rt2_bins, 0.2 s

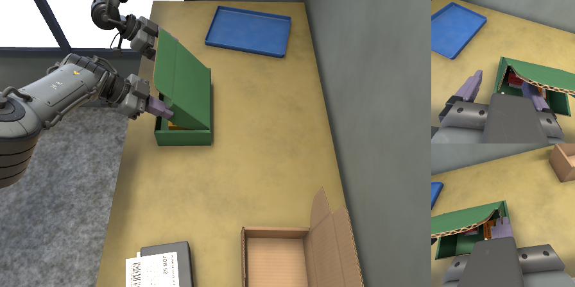R 454 -120 154, 76 2 -65, 1 -100 -2, 2. L 447 101 154, 75 3 -66, 6 -100 2, 90. Base. Camera 591 -599 800, -1 51 -86, 100 2 0

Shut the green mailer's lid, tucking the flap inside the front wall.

0 128 128 128 128 128 128 255 126 128 129 128 128 128 10 128 128 128
